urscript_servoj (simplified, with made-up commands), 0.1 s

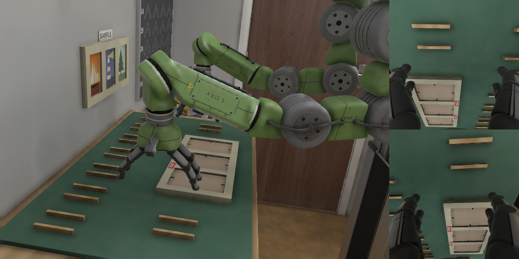R joints 15 -13 78 47 72 -152 -127, 494 -275 97, 0 15 -99, -100 2 0, 126, tips 18 -74 147, 18 74 147, -18 74 147, -18 -74 147. L joints 10 -11 81 41 68 -147 -128, 512 236 101, 0 -14 -99, 100 -2 0, 126, tips 18 87 138, 18 -87 139, -18 -87 138, -18 87 139. Torso joints 758. Base. Camera 352 924 489, 12 -93 -35, -99 -15 7
right: servoj([0.2699, -0.2244, 1.3679, 0.8230, 1.2649, -2.6517, -2.2172])
right: rq_move(0)
right: set_thumb([0.018, -0.074, 0.147])
right: set_index([0.018, 0.074, 0.147])
right: set_middle([-0.018, 0.074, 0.147])
right: set_ring([-0.018, -0.074, 0.147])
left: servoj([0.1677, -0.1903, 1.4134, 0.7153, 1.1792, -2.5625, -2.2389])
left: rq_move(0)
left: set_thumb([0.018, 0.087, 0.138])
left: set_index([0.018, -0.087, 0.139])
left: set_middle([-0.018, -0.087, 0.138])
left: set_ring([-0.018, 0.087, 0.139])
set_torso([0.758])
set_base([0.000, 0.000, 0.0000])

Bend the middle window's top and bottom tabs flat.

right: servoj([0.3093, -0.1696, 1.3396, 0.7973, 1.2630, -2.6579, -2.2531])
right: set_middle([-0.018, 0.075, 0.147])
left: servoj([0.1678, -0.1910, 1.4145, 0.7150, 1.1795, -2.5635, -2.2382])
left: set_thumb([0.018, 0.087, 0.139])
left: set_ring([-0.018, 0.087, 0.138])
set_base([0.000, 0.000, -0.0001])
